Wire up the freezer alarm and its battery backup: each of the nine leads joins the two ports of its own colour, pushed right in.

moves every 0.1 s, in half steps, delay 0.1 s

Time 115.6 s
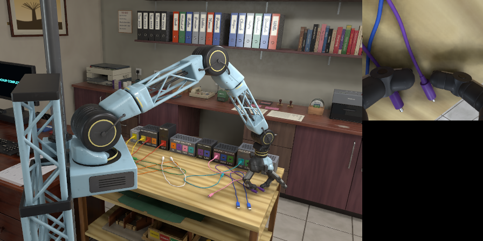C517 R602685580504600500598496520018t500478657i530624657m500519660r470624657e529528550

hold
Rt500501501m500498500
Rt500504501m500495500
hold
Rt500504500m500495500
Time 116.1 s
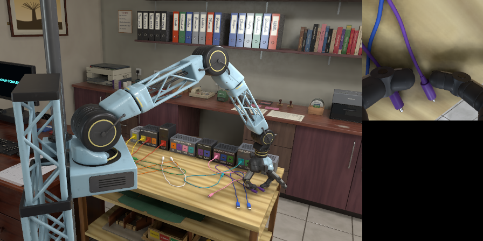C517 R602685580504600500598496520015t500479657i530624657m500518660r470624657e529528550

Rt500503500m500495500
Rt500503500m500495500
Rt500503501m500495500
Rt500504501m500495500
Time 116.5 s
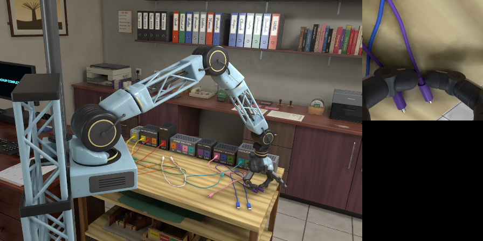C517 R602685580504600500598496520006t500483657i530624657m500512660r470624657e529528550

Rm500495500
Rt500501500m500498499
Rt500502499i500498502m500495497r500497503
Rt500504498i500495504m500492495r500493506
